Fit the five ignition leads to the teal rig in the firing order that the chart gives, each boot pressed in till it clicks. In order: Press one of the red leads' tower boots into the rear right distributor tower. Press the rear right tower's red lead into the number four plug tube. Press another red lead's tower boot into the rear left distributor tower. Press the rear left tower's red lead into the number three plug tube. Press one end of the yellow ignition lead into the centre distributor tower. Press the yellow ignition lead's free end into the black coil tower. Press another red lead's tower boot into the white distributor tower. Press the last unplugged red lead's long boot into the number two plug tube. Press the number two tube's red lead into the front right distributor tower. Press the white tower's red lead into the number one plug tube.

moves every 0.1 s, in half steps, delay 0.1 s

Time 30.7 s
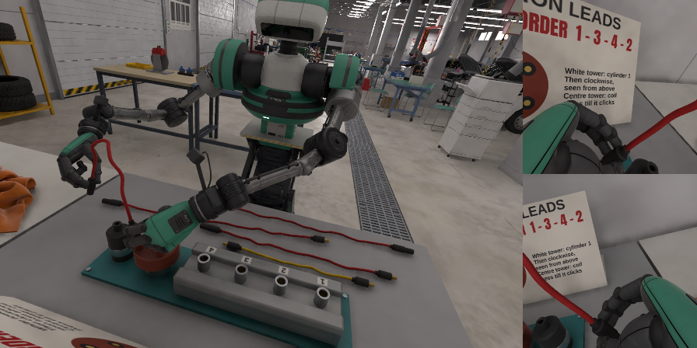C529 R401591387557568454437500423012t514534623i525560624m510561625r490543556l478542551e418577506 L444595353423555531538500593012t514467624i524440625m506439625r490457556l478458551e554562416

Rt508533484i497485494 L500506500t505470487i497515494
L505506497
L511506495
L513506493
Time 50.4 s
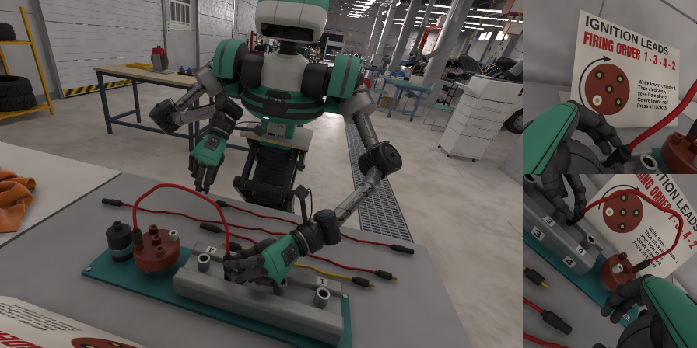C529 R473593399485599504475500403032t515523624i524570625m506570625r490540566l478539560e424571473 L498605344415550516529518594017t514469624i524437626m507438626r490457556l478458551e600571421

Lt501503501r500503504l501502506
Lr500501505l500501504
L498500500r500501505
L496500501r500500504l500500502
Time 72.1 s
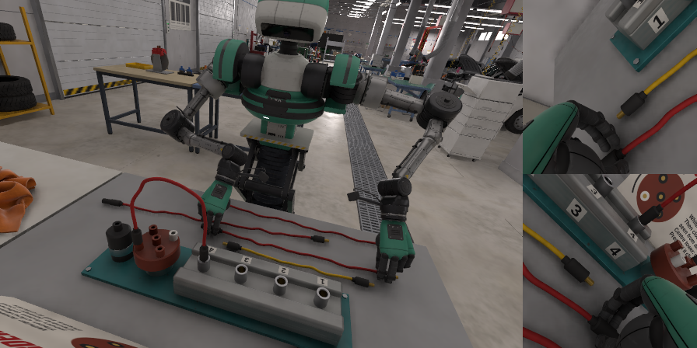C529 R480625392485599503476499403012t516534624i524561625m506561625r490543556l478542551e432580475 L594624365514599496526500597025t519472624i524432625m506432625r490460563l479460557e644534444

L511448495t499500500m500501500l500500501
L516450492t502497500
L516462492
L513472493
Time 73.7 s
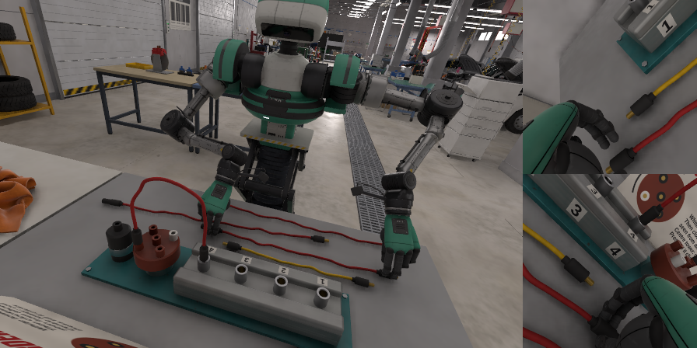C529 R480625392485599503476499403013t515534624i524561625m506561625r490543556l478542551e432580475 L596621365514599496525500597032t515477624i524429625m507430625r490460566l479461559e645532446

L502522500
L502514500
hold
L500504500i500500501
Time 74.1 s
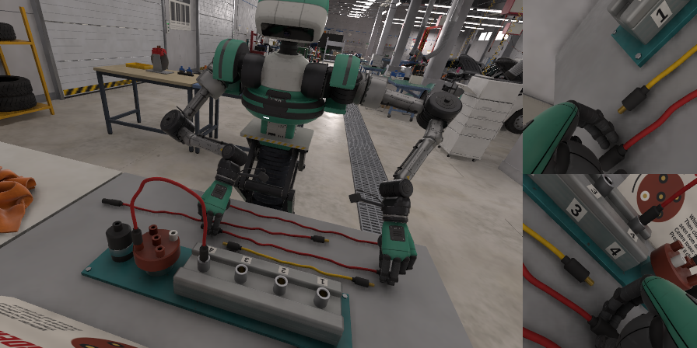C529 R480625392485599503476499403013t515534624i524561625m506561625r490543556l478542551e432580475 L596626365514599496524500597032t515477624i523430625m507430625r490460566l479461559e644534445

hold
hold
L502502501t500498500i501501500m500502500
Lt500492500i501507500m500508500
Lt500488500i500511500m500512500
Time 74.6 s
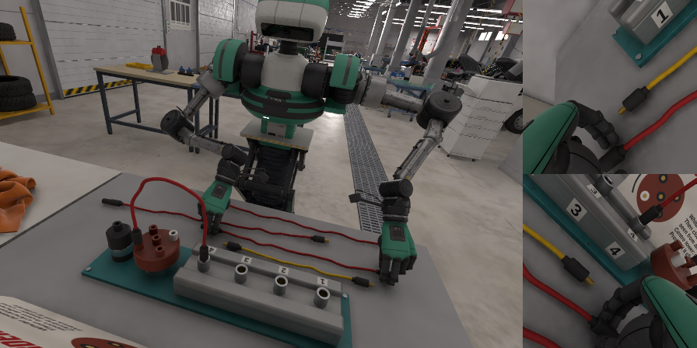C529 R480625392485599503476499403013t515534624i524561625m506561625r490543556l478542551e432580475 L596625365514599496524501597031t515476624i523431625m507430625r490460566l479461559e644534445

L500502502t500496499i499503499m500502499
L500502502t502482494i498509497m499508496r500500498l500500498
Lt504468485i498516494m499514492r500500497
Lt505460478i497521491m499520490r500500497l501500497
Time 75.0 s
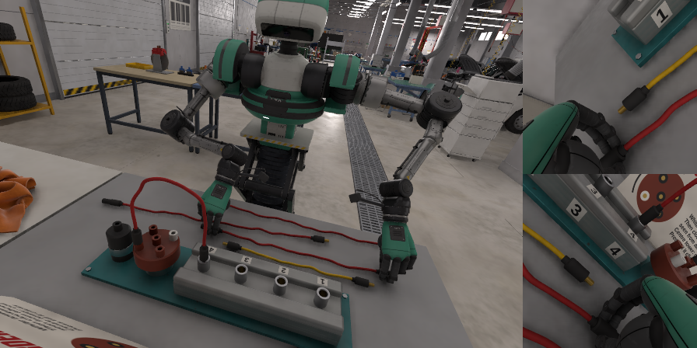C529 R480625392485599503476499403013t515534624i524561625m506561625r490543556l478542551e432580475 L596626365514599496524500597015t515467624i523437625m506438624r490460565l479461559e645534445

Lt505462479i497521491r500500497
Li497521491m497520490r500500497l501499498
Lt503468485i498517494m495517493r500500497l500500498
Lt503472487i497515495m496516493r500500497l500500498
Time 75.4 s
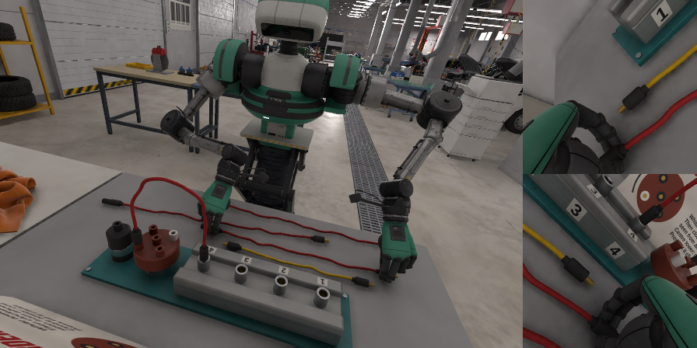C529 R480625392485599503476499403013t515534624i524561625m506561625r490543556l478542551e432580475 L596626365514599496524500597012t516465623i524439624m510438624r490460561l479460556e645534445

Lt503473488i497514495m498515493l500500498
Lt505467484i496517493m498518491r500499497l500499498
R498500500501500498500m499485492 L500496498501500504500t504468485m498517492l500499498
R500494500500500492500 L500488500502500508500t504473488i498514494m499514493l500499498
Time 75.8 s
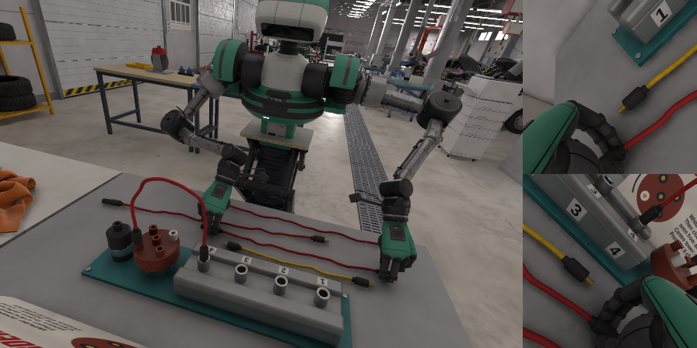C529 R480625392485599503476499403013t515534624i524561625m506561625r490543556l478542551e432580475 L596625365514599496524500597012t515466623i524438625m506438625r490460558l479460553e645534445

R500480500496500484500 L500476500504500516500r500499499
R500468502494500477500t503524491i498488496m499489495 L497468503506500523500t503473488i499515495l500499499
R502462501492500469500t503523491i498489496m499490495 L497462503508500531500
R502460501491500465500 L497460503509502537500m500513494r499498499
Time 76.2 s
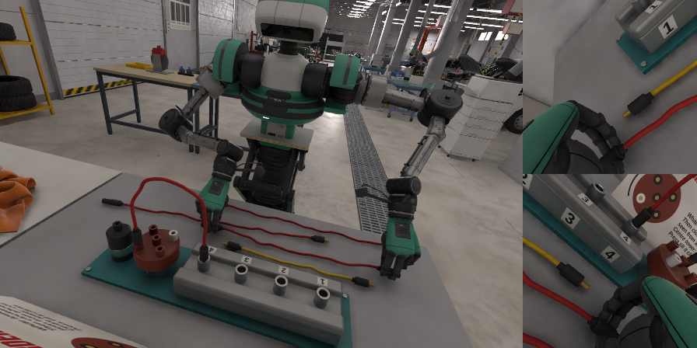C529 R480622392495600501476500403013t515533624i524561625m506561625r490543556l478542551e430579478 L596621365504600499524500597012t516466623i524438625m506439624r490459556l478459551e646532448

R504460499491500463500 L496460501510502539500
R504464499493500463500t503526490i498487496m499488495 L494464501510500539500
R506468499493500463500t503528488i498486495m499487494 L490468502509500537500
R506472499491500465500i498485495 L488472503509500537500
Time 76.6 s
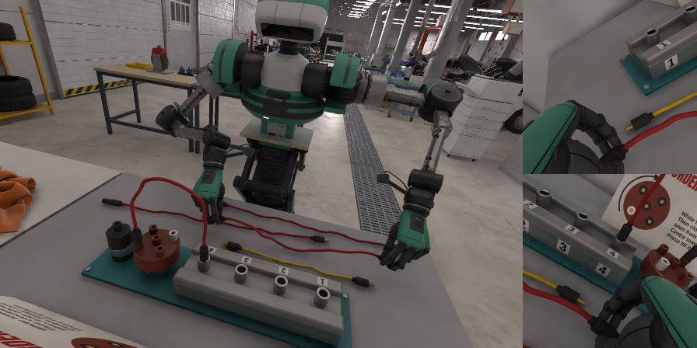C529 R482614392521598495476500403013t516534624i524562625m506561624r490543556l478542551e425578485 L594613366478597505525500597012t515466623i524438625m507439624r490457556l478458551e648529452

R499474502492502467500e477490533 L477472506507500535500
R489474507492504469500 L463472507506498533500
R475474515494508475500t503527489i497486495 L440470515507496529500
R460476523493510479500 L422466520506494525500
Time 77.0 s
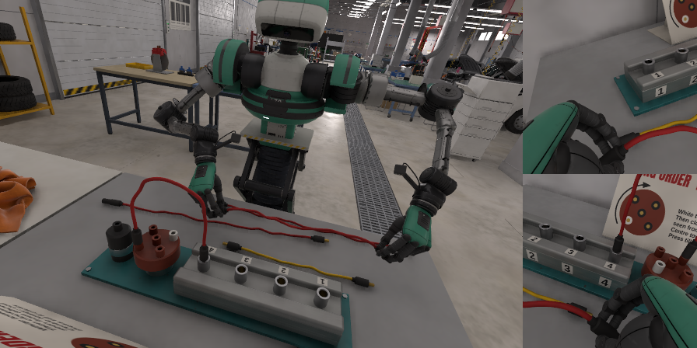C529 R483608392543590488475500403013t515534624i524561626m505561624r490543556l478542551e420576492 L589607367456589510523501597012t515466623i524438625m507439624r490457556l478458551e648528454

R449472525494512483500 L410464521504492522500
R443470529494514483500 L405464522503492520500
R441470529496514484500 L401464523503490520500
R441474529496514484500 L400464521503490520500
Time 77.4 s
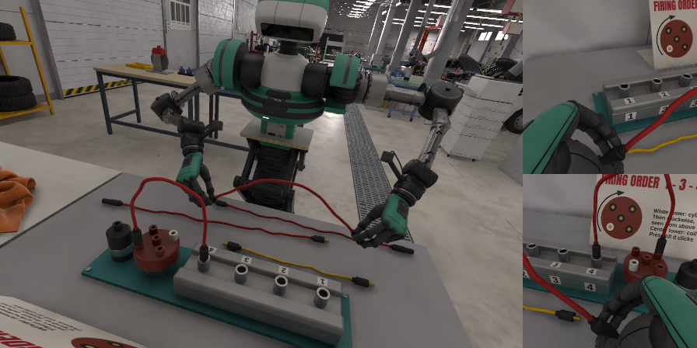C529 R473602397553582480466499406013t515534624i524561626m505561624r490543556l478542551e414571503 L571600371441580510518501598012t515466623i524438625m507438624r490457556l478458551e648528453

R445476526495514487500t504531486i498484494m500485494 L404468518503488520500
R447480526495512487500t503527489i498486495m500488495 L411472515503488518500
R452484523495512489500t503526490i498487495e474436542 L416476511502486516500
R454490520495512489500t503525490 L419480506500482515500
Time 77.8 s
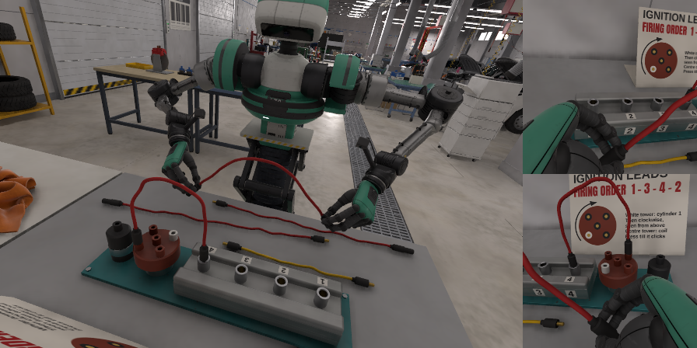C529 R462596402559576472457499410013t515534624i524561626m506561625r490543556l478542551e407560515 L551593375430571508511500599012t515466623i524438625m507438624r490457556l478458551e646530449

R455494518496512491500 L419484504499480513500
R449496519496514491500 L410484502499476513500
R445498520493516489500 L403486500498472515500
R451502519493514489500e498458532 L405486501498472515500t503469486i497517493m499516492
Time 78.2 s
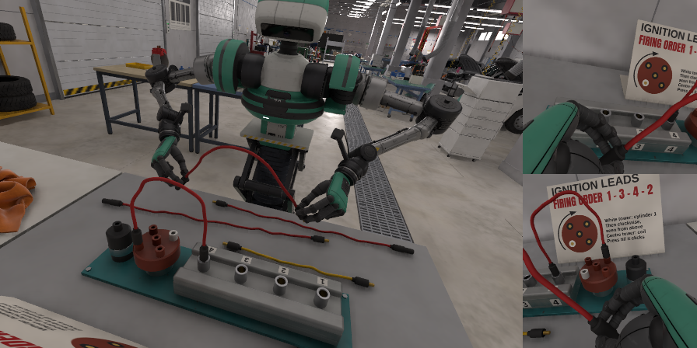C529 R452594406561570463449499414013t515533624i524561625m506561625r490543556l478542551e403546522 L533589377424565499499500600012t515466623i524438625m507438624r490457556l478458551e642537440

R457502517494512491500t503526489e510496539 L416488501497476513500t504466483i497519492m499518491e442552443
R457502517496512491500t504529488i497485495m500486494 L418488502497476511500t505462480i496521491m498520490
R452502521494514491500t503525490i498488495m500488494 L410490502497474513500t504466483i497518492m497518491
R447500520494516491500i498487495 L399490499497472513500t504470487i498516494m499515493
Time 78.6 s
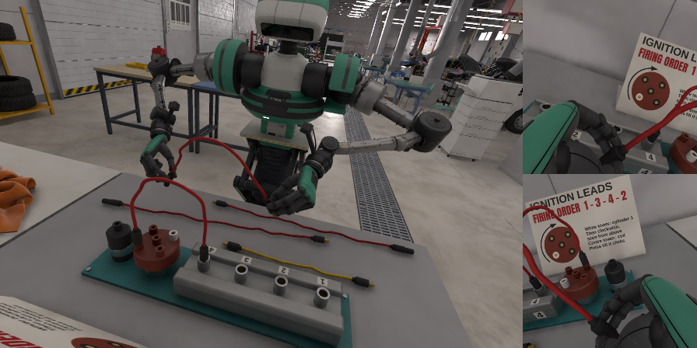C529 R443594409562564455442500419013t515534624i524561625m506561625r490543556l478542551e404542530 L514586376420558484481501598012t515466623i523439625m507439624r490457556l478458551e630548428

R444502516493514489500 L394494488497468511500t505466483i499519492m502516492e375570445
R449500511493512489500t503526490 L395498477497466511500t505462479i497520491m501518490e362560455
R453500504491510490500t503526489 L398502464494466510500m499519490e357550466
R455500501491508490500 L400504457494468510500e357538481
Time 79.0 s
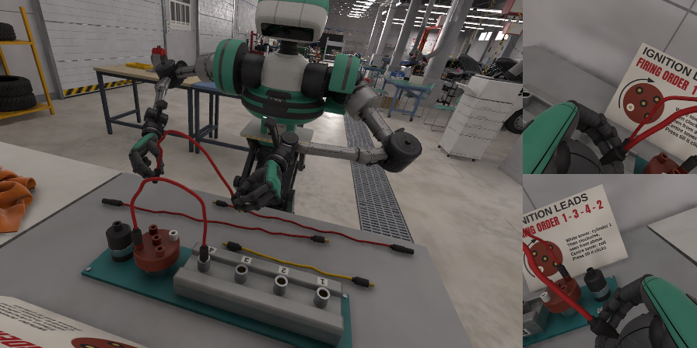C529 R432594413562557446434500425013t515533624i524561625m507561625r490543556l478542551e408545538 L493585373421550465460500592012t515466623i525439625m507439624r490457556l478458551e605562417

R454500497489506490500 L405508450496470507500e361524490
R450500498489508490500 L412510446497476505500t507460478i495521491m503521489e373510497
R448500497489508488500 L424514445499484502500e395500502
R452500498489508488500t503527488 L438512450499492502500e420494502
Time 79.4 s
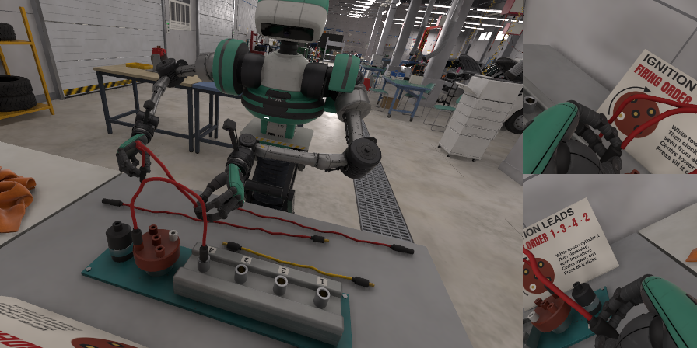C529 R422594412562549438430500429013t516533624i524561625m507561625r490543556l478542551e408544539 L474586363427544448442500581006t516461622i525441624m500439625r490457556l478458551e577568415

R464498497492506492500 L460510463500496500500t505466480m506521489
R477500500495504495500 L478508477t504468482i496521491m506520490
Rt503528488i497485495m498487494 L493502487t503469483i496521492
R498500500t503529488 Lt502476489i497518494m502518492
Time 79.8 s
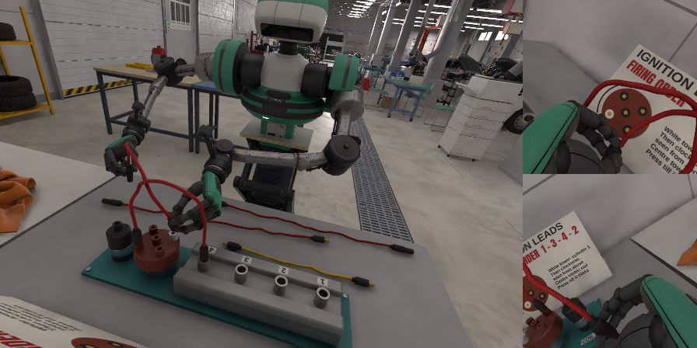C529 R414593411562541433427500432013t516534624i524561625m507561625r490543556l478542551e407542537 L464588355429543445439500579005t517459621i524439625m503438626r490457556l478458551e565567415

Lt501481492i498515495m504515493
Rt503528488i498485494m500487494 Lt501483493i498514495m504514494
Lt501484494i498512496
Lt501486495i499510497m501513495
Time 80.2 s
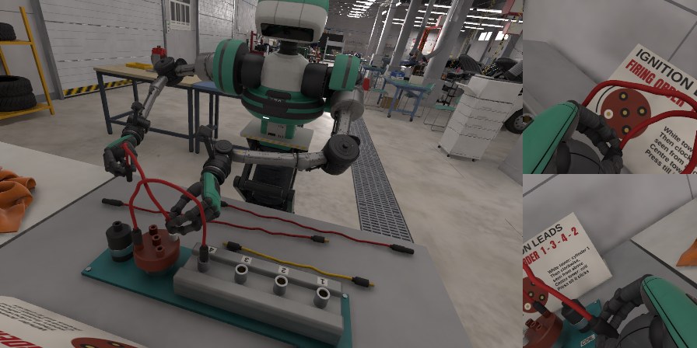C529 R414593411562541433427500432013t516534624i523562626m505561625r490543556l478542551e407542537 L464588354429543445439500579006t516461623i523441625m505438626r490457556l478458551e565567415

Rt503527489 L500500500t501487495i499508497m500512495
Lt501488496i498506498m500510496
Lt501489496i498505498
Lt501490497
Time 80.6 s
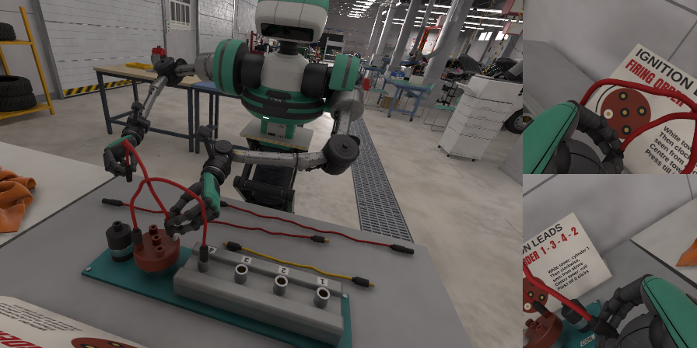C529 R414593411562541433427500432013t516534624i524561625m506561624r490543556l478542551e407542537 L463588354429544445439500579007t516463624i524443625m506438626r490457556l478458551e564567415

Lm499509496
hold
Lt501490497i499504499m500509497
hold
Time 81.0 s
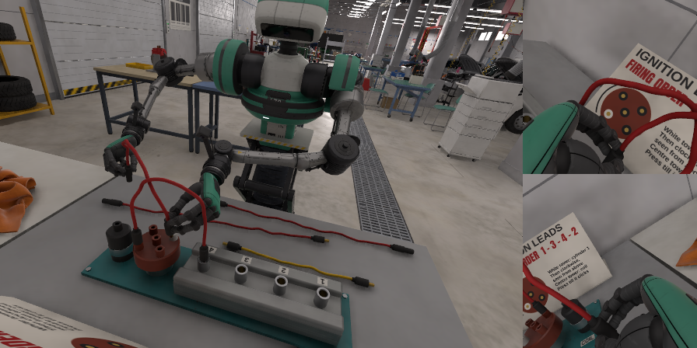C529 R414593411562541433427500432013t516533624i524561625m506561624r490543556l478542551e407542537 L463588354429544445439500579008t516464624i524443625m506438626r490457556l478458551e564567415

hold
Lt500491497
Lt500492498i499503499m499507497
Lt500493498
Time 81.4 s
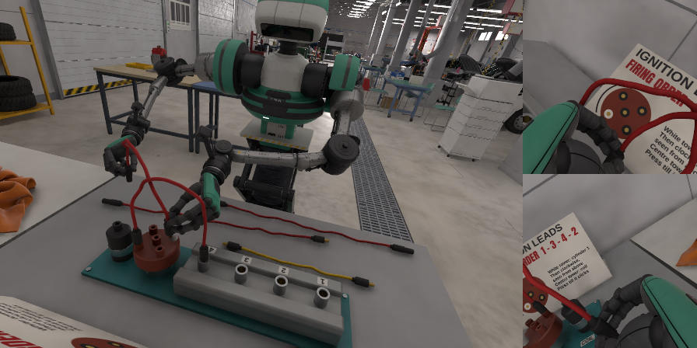C529 R414593411562541433427500432013t516533624i524561625m506561624r490543556l478542551e407542537 L463588354429544445439500579008t516464624i524443625m507439627r490457556l478458551e564567415

Lt500494498r500500501l501500501
Li500502499m500506497l501501501
Lm500505498r500501502l501501502
hold
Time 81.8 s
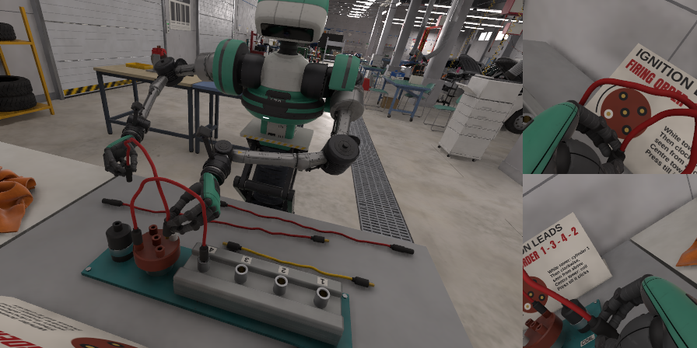C529 R414593411562541433427500432013t516533624i524561625m506561624r490543556l478542551e407542537 L463588354429544445439500579007t515464624i523443625m506441626r490457557l478458552e564567415

Ri498487495m499488495 Lt501496499i499503499
Lt499505502i500498501m500498501r500501505l500501504
hold
Ll500501503
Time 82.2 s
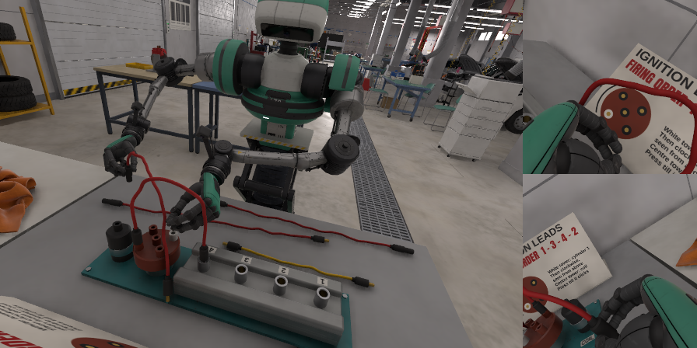C529 R414593411562541433427500432013t516533624i524561625m506561625r490543556l478542551e407542537 L463588354429544445439500579000t516460623i523445624m506444624r490459559l479459554e564567415

Lr500500502l500500502
Lr500500502
L501498504498502499500t500504500i500495500m500495500r500500502l500500502
L504496509493504498500t500510500i500490500m500490500r500500502
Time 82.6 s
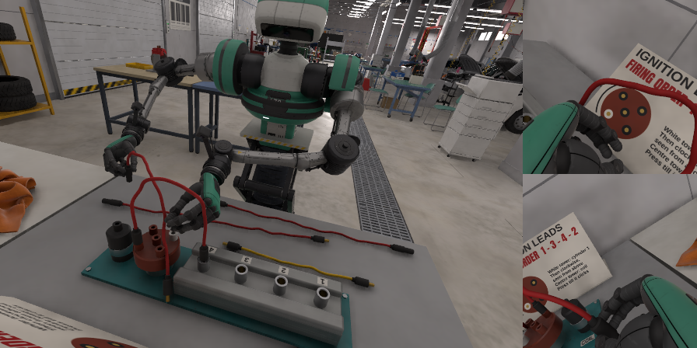C529 R414593411562541433427500432013t516533624i524561625m506561625r490543556l478542551e407542537 L463588354429544445439500579007t515464624i523442625m506442625r490459564l478460558e564567415

L506494517488508495500t500511500i500489500m500489500
L509492527481512490500r500501501
L508492531477514489500l501501501e528512505
L500496533472516489500e523518511
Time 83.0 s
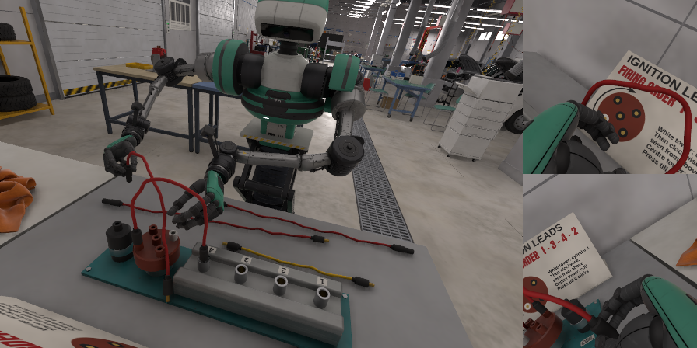C529 R414594411562541433427500432013t516533624i524561625m506561625r490543556l478542551e407542537 L465587359427542445445511582029t514475624i523431625m506431625r490460566l478460559e568567415

L491500531472518489500
L485504531471518491500
L484506525473516492500
L481508515480512493500
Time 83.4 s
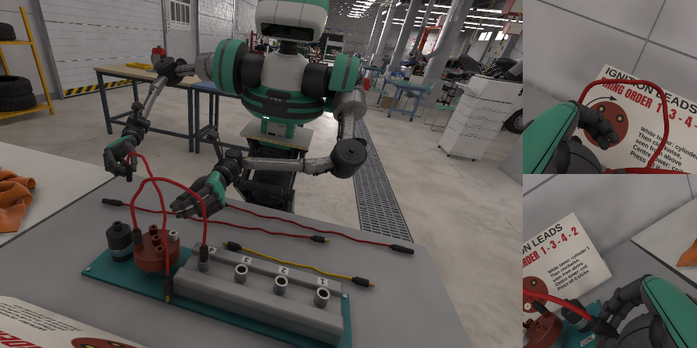C529 R414593411562541433427500432013t516533624i524561625m506561625r490543556l478542551e407542537 L463587365423536447456532584030t514476624i523431625m506431625r490460566l479461560e572569416

L480508503486508495500
L478508493
L481508488
L483504490
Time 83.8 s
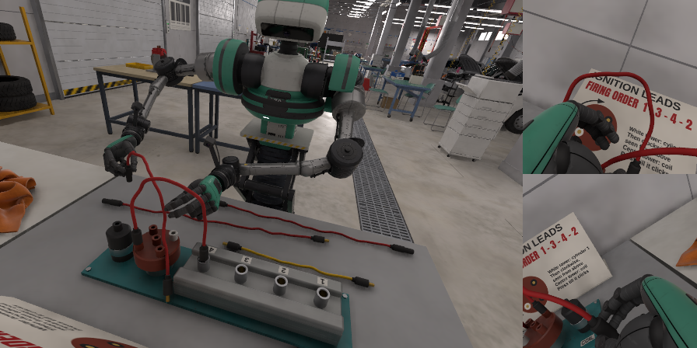C529 R414593411562541433427500432013t516533624i524561625m506561625r490543556l478542551e407542537 L458589365422534448461540583030t514476624i523431625m506431625r490460566l479461560e569570417

L490504492
hold
hold
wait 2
L503498503t501497500i500501500m500501500
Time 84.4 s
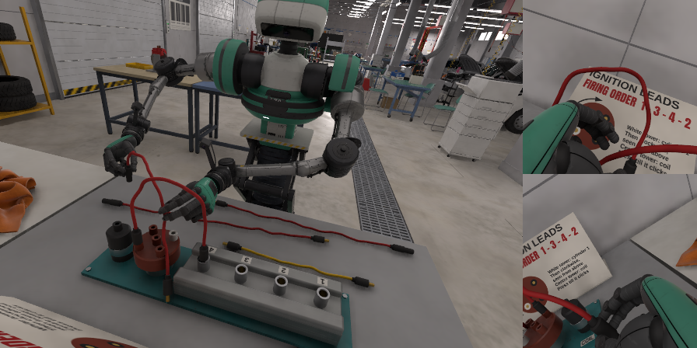C529 R414593411562541433427500432013t516533624i524561625m506561625r490543556l478542551e407542537 L457590364422534448461540583030t514476624i523431625m506431625r490460566l479461560e567570417

L506498507t501494500i500505500m500504500
Lm500504500
Lt500495500i500505500m500505500
Lt500496500i500505500m500505500
